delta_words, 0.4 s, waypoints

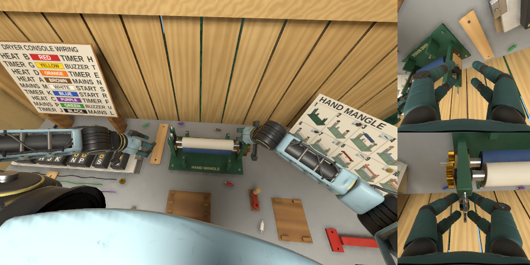R 208 555 348, 1 85 53, -100 -3 7, 18, tips 19 -16 131, 19 17 131, -19 14 130, -19 -13 130. L -214 547 300, 32 85 41, -78 -1 63, 29, tips 18 23 131, 19 -23 131, -19 -23 131, -19 22 131. Base. Camera 1549, 0 84 55, 100 0 0

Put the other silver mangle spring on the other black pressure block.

R right 0 open 13t500493500i500506500m500508501r500491501 L right 0 tipaway 0 open 1i500500500m500500500r500500500 B500500500
